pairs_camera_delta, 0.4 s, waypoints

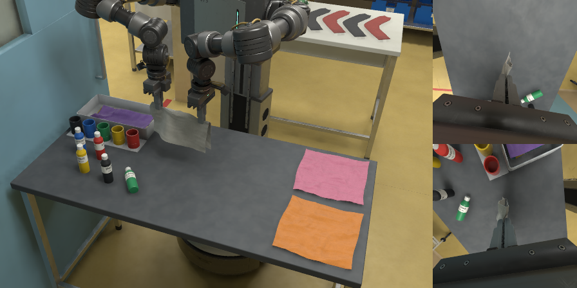R -210 -141 1685, -2 79 61, 47 -53 70, 2. L -52 -87 1619, -1 79 61, -47 53 -70, 2. Base. Camera 1142, 1 -80 -61

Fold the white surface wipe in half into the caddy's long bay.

R: position x=+0 y=+0 z=+1 rotation rx=+0.0 ry=+0.0 rz=+0.1 grip=-2 | L: position x=+0 y=+0 z=+1 grip=+2 | base forward=-17 left=+2 turn_left=-14.4
